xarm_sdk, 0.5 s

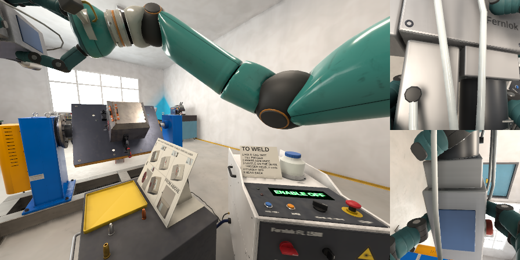R 532 171 1213, 7 97 -22, -3 22 97, 61, tips 0 -30 146, 12 39 149, -12 56 146. L 449 196 1188, 53 -22 -82, 9 -94 32, 71, tips 0 51 144, 12 -39 146, -12 -36 145. Base. Head -20 8. Camera 196 -31 1084, 93 -34 -14, -34 -94 0
right.set_servo_cartesian([532.1, 171.1, 1212.6, 102.8, 2.6, 176.2])
right.set_gripper_position(410)
right.move_thumb(0.0, -30.4, 145.6)
right.move_index(11.5, 38.7, 148.7)
right.move_middle(-11.5, 56.2, 146.5)
left.set_servo_cartesian([448.8, 196.3, 1188.1, 158.8, -28.8, 16.2])
left.set_gripper_position(479)
left.move_thumb(0.0, 50.7, 144.2)
left.move_index(11.5, -39.1, 146.0)
left.move_middle(-11.5, -35.9, 145.0)
base.move(0.0, 0.0, 0.0)
head.move(-20.1, 8.0)

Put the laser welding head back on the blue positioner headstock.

right.set_servo_cartesian([531.1, 170.3, 1214.1, 103.0, 2.7, 176.1])
right.set_gripper_position(309)
right.move_thumb(0.0, -18.3, 142.3)
right.move_index(11.5, 21.5, 146.5)
left.set_servo_cartesian([444.9, 196.8, 1193.9, 160.2, -28.9, 15.7])
left.set_gripper_position(378)
left.move_thumb(0.0, 22.5, 141.7)
left.move_index(11.5, -15.9, 142.3)
left.move_middle(-11.5, -14.9, 142.0)
base.move(50.4, 80.6, 2.2)
